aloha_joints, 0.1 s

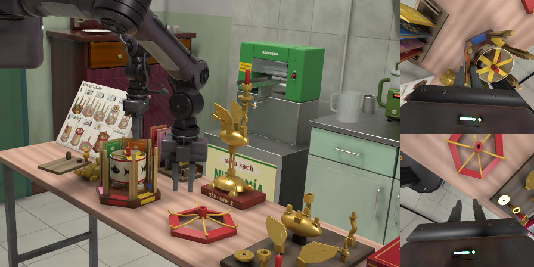R joints 91 50 -123 96 -58 -2 66, 460 -281 931, 0 1 -100, 93 -37 0, 26. L joints 91 37 -121 104 -60 -7 -53, 426 162 943, 0 0 -100, -48 -88 0, 14. Torso joints 876. Base. Camera 129 -1418 1392, 30 92 -26, 95 -30 4
[1.585, 0.641, -2.108, 1.814, -1.045, -0.116, -0.928, 0.12, 1.586, 0.872, -2.144, 1.668, -1.004, -0.042, 1.154, 0.24, 0.876, 0.000, 0.000, 0.000]

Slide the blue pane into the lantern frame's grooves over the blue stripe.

[1.643, 0.692, -2.060, 1.808, -1.119, -0.052, -0.841, 0.18, 1.586, 0.871, -2.144, 1.666, -1.005, -0.041, 1.154, 0.24, 0.876, 0.000, 0.000, 0.000]
